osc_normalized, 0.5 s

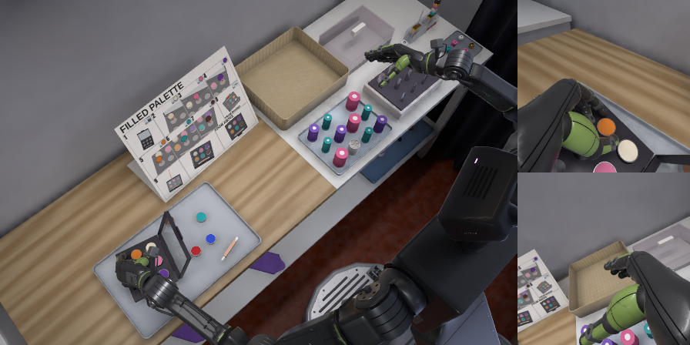R 505 -305 295, 41 75 -52, 86 -51 -7, 96, tips 15 -12 123, 21 106 124, 4 106 125, -13 107 122, -28 104 102. L 617 525 36, 54 -43 -72, -63 -78 0, 21, tips 15 -22 125, 15 -72 125, 6 -44 72, -10 -40 65, -22 -39 57. Base. Camera 72 558 1378, 33 -32 -89, -67 -74 1

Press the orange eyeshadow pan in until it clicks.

[0.000, 0.000, 0.000, 0.000, 0.000, 0.000, -1.00, 0.000, 0.000, 0.000, 0.000, 0.000, 0.000, 0.000, 0.000, 0.000, 0.000, 0.000, 0.000, 0.000, 0.000, 0.000, -0.004, 0.008, 0.052, 0.000, 0.000, 0.000, 0.86, 0.002, -0.065, 0.000, 0.001, 0.052, 0.001, 0.000, 0.001, 0.011, 0.000, 0.000, 0.000, 0.004, -0.001, 0.008, 0.000, 0.000, 0.000]
